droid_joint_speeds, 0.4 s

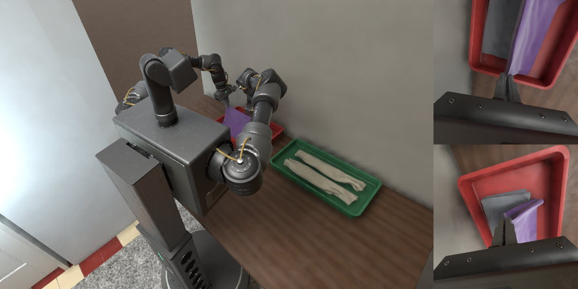R joints 102 -15 -125 57 -62 21 84, 618 36 961, 14 -2 -99, -98 13 -15, 2. L joints 100 28 -115 76 -61 12 -138, 649 256 961, 14 -12 -98, -98 13 -15, 4. Torso joints 770. Base. Camera -264 -495 1755, 52 51 -68, 63 -77 -9

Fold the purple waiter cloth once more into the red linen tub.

[-0.11, -0.06, -0.06, -0.19, 0.03, -0.11, -0.09, 1.00, -0.09, -0.04, -0.01, -0.11, 0.14, -0.09, -0.05, 1.00, 0.000, 0.000, 0.000, 0.000]
